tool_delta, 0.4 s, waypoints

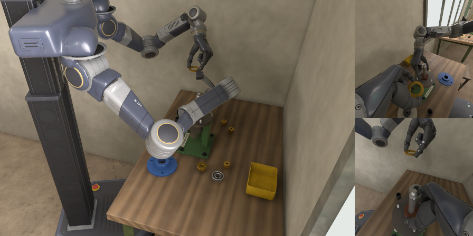R 101 627 954, -48 87 15, 29 0 96, 38, tips 15 10 124, 15 83 125, 6 43 75, -10 40 66, -21 39 60. L 85 514 1095, -37 87 -34, -68 -1 73, 27, tips 15 -17 124, 15 -74 126, 6 -45 62, -10 -42 56, -22 -41 51. Base. Camera 821, 1 58 81, 100 -2 0

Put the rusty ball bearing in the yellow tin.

R487498525501500499501t500499500i500500500m500500500r500501500l501500500 L500500500500500500485t500491499i501509499m500500500r500500500l500500500 B500500500
